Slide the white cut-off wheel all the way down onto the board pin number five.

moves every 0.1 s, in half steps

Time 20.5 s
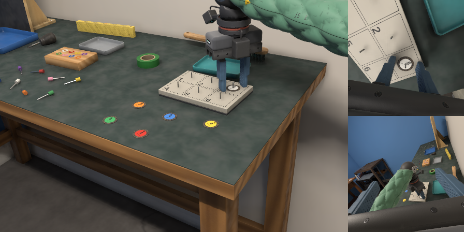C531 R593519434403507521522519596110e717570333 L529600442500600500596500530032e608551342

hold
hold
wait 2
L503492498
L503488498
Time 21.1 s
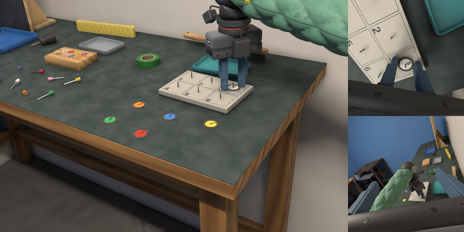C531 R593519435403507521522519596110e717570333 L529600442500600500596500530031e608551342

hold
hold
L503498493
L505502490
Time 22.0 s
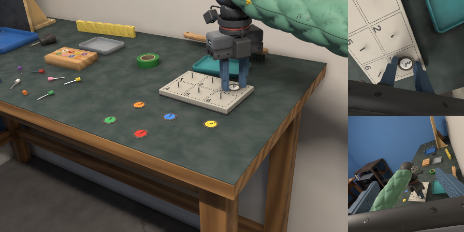C531 R593519435403507521522519596110e717570333 L529600441500600500596500529031e608552342

L502480499
L503476498
L503474498
L500472500
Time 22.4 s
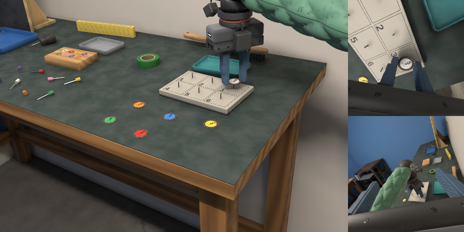C531 R593519434403507521522519596110e717570333 L529596441500600500596500529031e609552342

L487470498
L471470495
L447476490
L430486489
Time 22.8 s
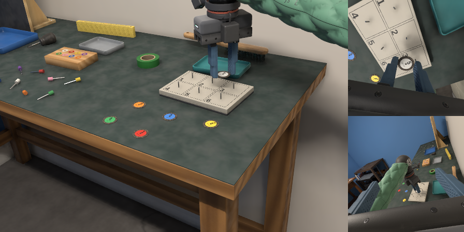C531 R593519435403507521522519596110e717570333 L521591440500600500596500530031e604550344

L429500487
L444512490
L465516493
L485516495
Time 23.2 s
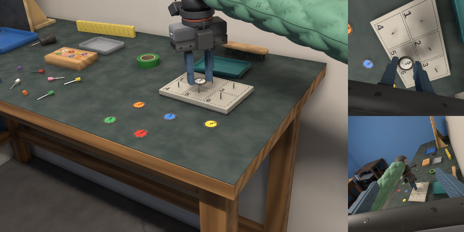C531 R593519435403507521522519596110e717570333 L510594439501600500596499530031e596547345

L498510497
hold
L502496499
hold
hold
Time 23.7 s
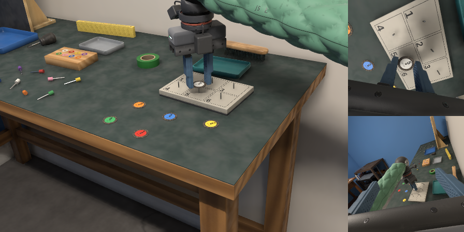C531 R593519434403507521522519596110e717570333 L510595439500600500596500530031e595547344

L502500499
L502502499
Le482494502
L503500498
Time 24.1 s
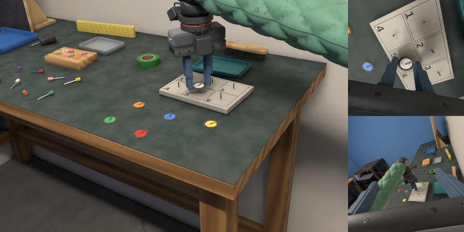C531 R593519435403507521522519596110e717570333 L510596439500600500596500530031e594548344

hold
L502498499
L502498499
L502500499
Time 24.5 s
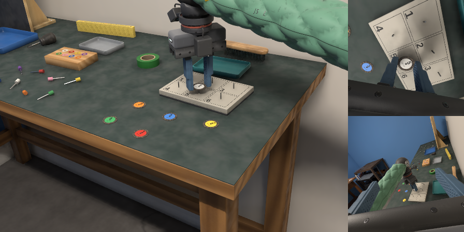C531 R593519434403507521522519596110e717570333 L510597439500600500596500529031e594548344

hold
hold
L502496499
L502496499501500502500
hold
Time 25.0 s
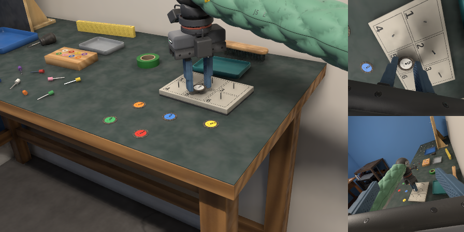C531 R593519435403507521522519596110e717570333 L510597439500600500596500529031e594548343

hold
L502498499
L502502499
L502506499
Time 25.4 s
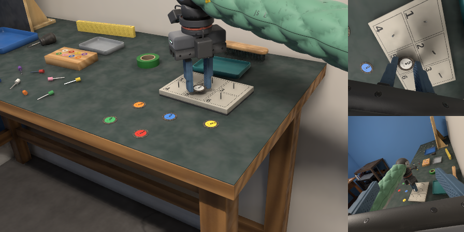C531 R593519434403507521522519596110e717570333 L510598439500600500596500529031e594548343

L502508499
L502506499
L503504498
hold
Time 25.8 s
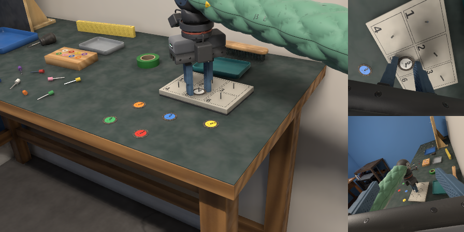C531 R593519435403507521522519596110e717570333 L510600439500600500596500529031e594548343

hold
L502496499
hold
L502496499500500500513
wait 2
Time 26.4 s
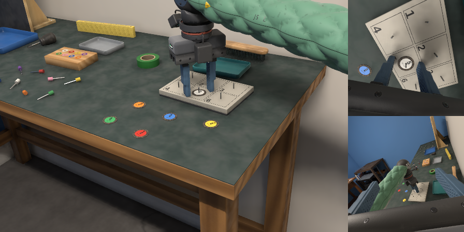C531 R593519435403507521522519596110e717570333 L510600439500600500596500529044e594548343

hold
L503494498
L502480496
L502464496501500502500
L504452495509500506500
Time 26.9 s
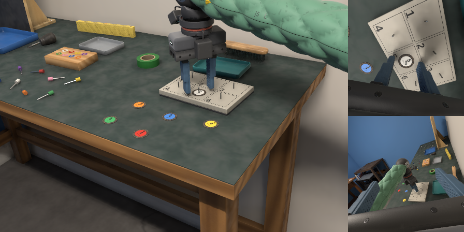C531 R593519435403507521522519596110e717570333 L510597439500600500596500530044e594548343

L507450493516502511500
L510448489523502514500
L512448485527500516500
L512450481528498518500
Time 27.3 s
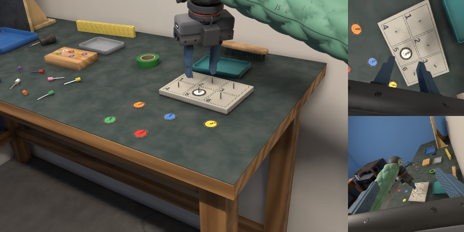C531 R593519434403507521522519596110e717570333 L511587437490598515595505529044e603554338

L515452479527500516500
L513458480524500516500e532524464
L513466480522500512500
L509476485515500509500
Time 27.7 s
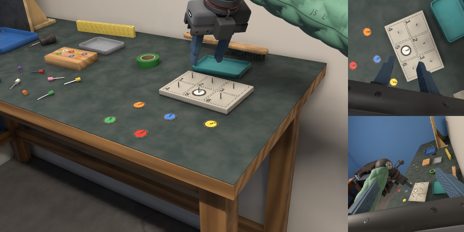C531 R593519434403507521522519596110e717570333 L514578433479592533595510531044e612560329

L510482489511500507500
hold
hold
hold
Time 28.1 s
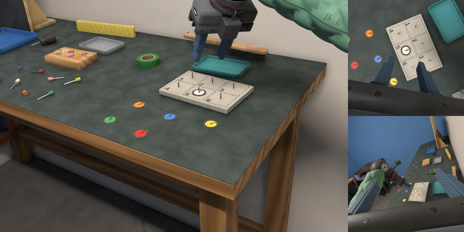C531 R593519435403507521522519596110e717570333 L515577432477590537594512532044e615562326

L501496497
hold
hold
hold
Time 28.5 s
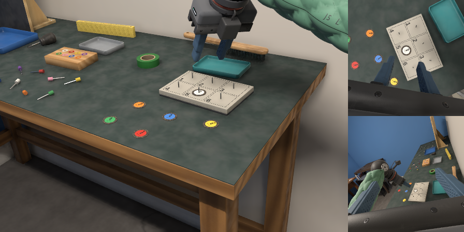C531 R593519434403507521522519596110e717570333 L514577431477590537594512532044e615562326

hold
hold
hold
hold
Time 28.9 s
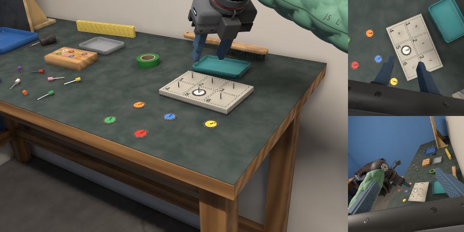C531 R593519435403507521522519596110e717570333 L514577431477590537594512532044e615562326

hold
hold
hold
hold
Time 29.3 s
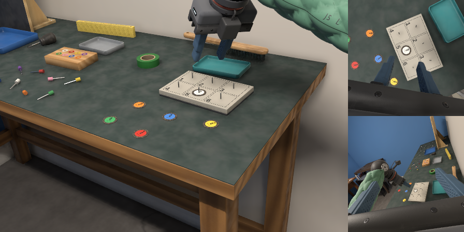C531 R593519435403507521522519596110e717570333 L514577431477590537594512532044e615562326

done
